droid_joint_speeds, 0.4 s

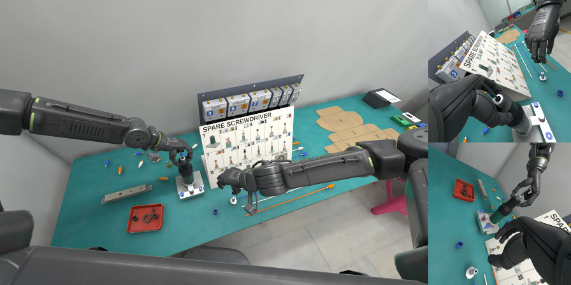R joints 82 40 -118 133 31 -45 56, 342 -28 166, 0 0 -100, 50 87 0, 31, tips 13 18 105, 20 61 105, 5 61 105, -8 34 56, -18 33 50. L joints 111 50 -144 117 95 -14 9, 427 142 194, -19 -13 -97, -65 76 2, 31, tips 14 -16 104, 20 -60 105, 5 -59 105, -8 -36 47, -18 -35 43. Torso joints 787. Base. Head 4 52. Camera 128 5 700, 61 5 -79, 8 -100 0

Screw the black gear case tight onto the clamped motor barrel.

[0.00, 0.00, 0.00, -0.01, 0.00, 0.01, -0.01, 0.62, 0.000, 0.000, 0.000, 0.000, 0.000, 0.000, 0.000, 0.000, 0.000, 0.000, 0.000, 0.000, 0.000, 0.000, 0.000, -0.66, -0.22, 0.92, -0.73, 1.00, -1.42, -2.26, 0.81, -0.004, -0.001, 0.001, 0.001, -0.003, 0.002, -0.001, -0.004, 0.002, 0.000, 0.000, 0.000, 0.000, 0.000, 0.000, 0.001, 0.000, 0.000, 0.000, 0.00, 0.00]
